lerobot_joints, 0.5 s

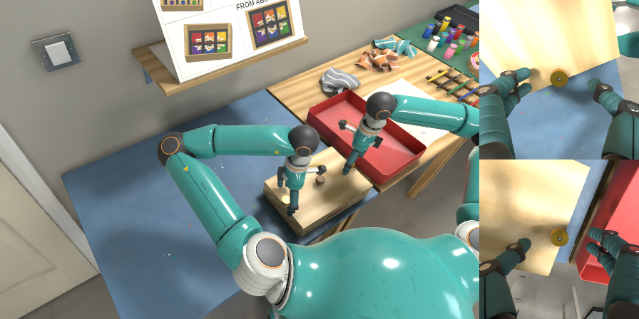R joints 125 63 -69 115 104 -97 122, 453 -106 92, 3 -1 -100, 76 -65 3, 77, tips 0 -48 146, 12 46 147, -12 46 147. L joints 118 65 -54 137 -68 100 -78, 333 122 94, 0 1 -100, -100 0 0, 78, tips 0 49 146, 12 -46 147, -12 -46 147. Torso joints 315. Base. Camera -139 320 862, 62 -8 -78, -8 -100 3
{"right_j1.pos": 124.6, "right_j2.pos": 62.7, "right_j3.pos": -68.5, "right_j4.pos": 114.9, "right_j5.pos": 103.6, "right_j6.pos": -96.6, "right_j7.pos": 122.4, "right_grip.pos": 61, "right_thumb_x.pos": 0.0, "right_thumb_y.pos": -47.9, "right_thumb_z.pos": 145.6, "right_index_x.pos": 11.5, "right_index_y.pos": 46.3, "right_index_z.pos": 147.1, "right_middle_x.pos": -11.5, "right_middle_y.pos": 45.8, "right_middle_z.pos": 147.3, "left_j1.pos": 118.1, "left_j2.pos": 65.5, "left_j3.pos": -53.9, "left_j4.pos": 137.1, "left_j5.pos": -67.7, "left_j6.pos": 99.7, "left_j7.pos": -78.2, "left_grip.pos": 62, "left_thumb_x.pos": 0.0, "left_thumb_y.pos": 48.7, "left_thumb_z.pos": 145.7, "left_index_x.pos": 11.5, "left_index_y.pos": -46.0, "left_index_z.pos": 147.3, "left_middle_x.pos": -11.5, "left_middle_y.pos": -46.2, "left_middle_z.pos": 146.6, "t1.pos": 314.8, "forward.pos": 0.0, "left.pos": 0.0, "turn_left.pos": 0.0}

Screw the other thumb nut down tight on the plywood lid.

{"right_j1.pos": 126.5, "right_j2.pos": 63.4, "right_j3.pos": -66.6, "right_j4.pos": 112.9, "right_j5.pos": 106.1, "right_j6.pos": -99.4, "right_j7.pos": 118.6, "right_grip.pos": 100, "right_thumb_x.pos": 0.0, "right_thumb_y.pos": -75.4, "right_thumb_z.pos": 145.6, "right_index_x.pos": 11.5, "right_index_y.pos": 73.6, "right_index_z.pos": 146.4, "right_middle_x.pos": -11.5, "right_middle_y.pos": 73.7, "right_middle_z.pos": 146.3, "left_j1.pos": 120.4, "left_j2.pos": 67.6, "left_j3.pos": -51.3, "left_j4.pos": 135.3, "left_j5.pos": -63.1, "left_j6.pos": 101.7, "left_j7.pos": -77.8, "left_grip.pos": 100, "left_thumb_x.pos": 0.0, "left_thumb_y.pos": 75.9, "left_thumb_z.pos": 146.0, "left_index_x.pos": 11.5, "left_index_y.pos": -74.0, "left_index_z.pos": 146.3, "left_middle_x.pos": -11.5, "left_middle_y.pos": -73.2, "left_middle_z.pos": 146.6, "t1.pos": 314.8, "forward.pos": 0.1, "left.pos": 0.0, "turn_left.pos": 0.0}
